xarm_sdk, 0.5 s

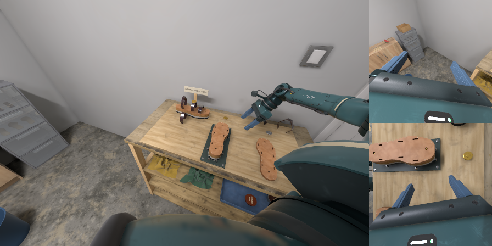R 424 -550 907, 29 41 -86, 80 -60 -1, 88. L 400 417 1234, 95 11 -29, -1 -92 -39, 110. Base. Head -26 40. Camera 106 -37 1325, 69 -33 -64, -43 -90 0
right.set_servo_cartesian([424.1, -550.2, 906.9, -179.1, -30.4, 53.0])
right.set_gripper_position(679)
left.set_servo_cartesian([399.6, 416.8, 1234.3, -127.0, -60.9, -50.1])
left.set_gripper_position(850)
base.move(0.0, 0.0, 0.0)
head.move(-25.6, 39.9)

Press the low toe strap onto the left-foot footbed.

right.set_servo_cartesian([426.3, -597.1, 900.6, -179.4, -31.9, 31.6])
left.set_servo_cartesian([399.6, 416.7, 1234.3, -127.0, -60.9, -50.1])
